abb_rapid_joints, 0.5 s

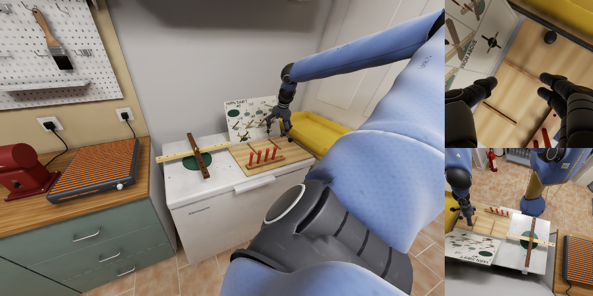R joints 24 123 -46 104 -58 10 -86, 409 -934 133, 12 -23 -96, -99 2 -13, 78, tips 0 -52 177, 15 48 178, -15 48 178. Torso joints 606. Base. Head -49 35. Camera 110 -75 589, 54 -61 -58, -75 -66 0
MoveAbsJ [24.1,122.8,-46.3,104.5,-57.8,10.1,-85.6], vmax, fine, tool0;
g_MoveTo 77.7;
Set_thumb [0.0,-52.3,177.0];
Set_index [15.2,47.8,178.0];
Set_middle [-15.2,47.9,178.0];
Set_torso [605.9];
Set_base [0.0,0.0,0.0];
Set_head [-48.6,35.1];

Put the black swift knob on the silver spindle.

MoveAbsJ [20.9,121.0,-49.1,91.4,-59.5,21.6,-93.7], vmax, fine, tool0;
g_MoveTo 61.1;
Set_thumb [0.0,-42.7,177.0];
Set_index [15.2,39.7,178.0];
Set_middle [-15.2,39.8,178.0];
